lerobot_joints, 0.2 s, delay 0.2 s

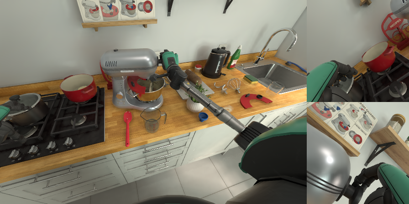R joints 26 38 -25 97 -31 -38 70, 659 -305 1210, 81 -18 -56, 55 -11 83, 29, tips 15 27 124, 25 70 125, 5 74 125, -11 43 56, -22 42 51. L joints -8 50 9 128 35 -54 23, 479 306 1165, 43 -5 -90, -90 8 -43, 96, tips 15 12 123, 21 -106 124, 4 -106 125, -13 -107 122, -28 -104 102. Torso joints 448. Base. Head -21 43. Camera 77 -28 1513, 68 -26 -69, -35 -94 0
{"right_j1.pos": 26.2, "right_j2.pos": 38.0, "right_j3.pos": -25.2, "right_j4.pos": 96.7, "right_j5.pos": -31.1, "right_j6.pos": -37.8, "right_j7.pos": 70.3, "right_grip.pos": 31, "right_thumb_x.pos": 15.3, "right_thumb_y.pos": 27.2, "right_thumb_z.pos": 123.5, "right_index_x.pos": 25.4, "right_index_y.pos": 69.7, "right_index_z.pos": 125.1, "right_middle_x.pos": 4.8, "right_middle_y.pos": 73.6, "right_middle_z.pos": 125.2, "right_ring_x.pos": -10.6, "right_ring_y.pos": 43.5, "right_ring_z.pos": 56.1, "right_little_x.pos": -22.1, "right_little_y.pos": 42.0, "right_little_z.pos": 50.8, "left_j1.pos": -8.1, "left_j2.pos": 49.7, "left_j3.pos": 9.1, "left_j4.pos": 128.4, "left_j5.pos": 34.5, "left_j6.pos": -53.6, "left_j7.pos": 23.1, "left_grip.pos": 100, "left_thumb_x.pos": 15.1, "left_thumb_y.pos": 12.0, "left_thumb_z.pos": 123.1, "left_index_x.pos": 21.1, "left_index_y.pos": -105.6, "left_index_z.pos": 124.2, "left_middle_x.pos": 4.0, "left_middle_y.pos": -106.2, "left_middle_z.pos": 125.3, "left_ring_x.pos": -12.6, "left_ring_y.pos": -106.9, "left_ring_z.pos": 121.5, "left_little_x.pos": -28.1, "left_little_y.pos": -104.4, "left_little_z.pos": 102.2, "t1.pos": 448.3, "forward.pos": 0.0, "left.pos": 0.0, "turn_left.pos": 0.0, "pan.pos": -20.5, "tilt.pos": 43.4}

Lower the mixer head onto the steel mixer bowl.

{"right_j1.pos": 23.6, "right_j2.pos": 36.9, "right_j3.pos": -23.7, "right_j4.pos": 94.8, "right_j5.pos": -35.1, "right_j6.pos": -35.5, "right_j7.pos": 75.9, "right_grip.pos": 5, "right_thumb_x.pos": 17.9, "right_thumb_y.pos": 50.8, "right_thumb_z.pos": 116.2, "right_index_x.pos": 21.1, "right_index_y.pos": 49.2, "right_index_z.pos": 119.3, "right_middle_x.pos": 5.4, "right_middle_y.pos": 56.1, "right_middle_z.pos": 119.3, "right_ring_x.pos": -10.8, "right_ring_y.pos": 43.7, "right_ring_z.pos": 56.0, "right_little_x.pos": -21.7, "right_little_y.pos": 42.0, "right_little_z.pos": 50.7, "left_j1.pos": -7.5, "left_j2.pos": 49.6, "left_j3.pos": 8.5, "left_j4.pos": 128.2, "left_j5.pos": 34.2, "left_j6.pos": -53.8, "left_j7.pos": 23.3, "left_grip.pos": 100, "left_thumb_x.pos": 15.0, "left_thumb_y.pos": 12.0, "left_thumb_z.pos": 123.1, "left_index_x.pos": 21.1, "left_index_y.pos": -105.6, "left_index_z.pos": 124.2, "left_middle_x.pos": 4.0, "left_middle_y.pos": -106.2, "left_middle_z.pos": 125.3, "left_ring_x.pos": -12.6, "left_ring_y.pos": -106.9, "left_ring_z.pos": 121.5, "left_little_x.pos": -28.1, "left_little_y.pos": -104.4, "left_little_z.pos": 102.2, "t1.pos": 448.8, "forward.pos": 0.2, "left.pos": 0.1, "turn_left.pos": 0.0, "pan.pos": -20.5, "tilt.pos": 43.4}
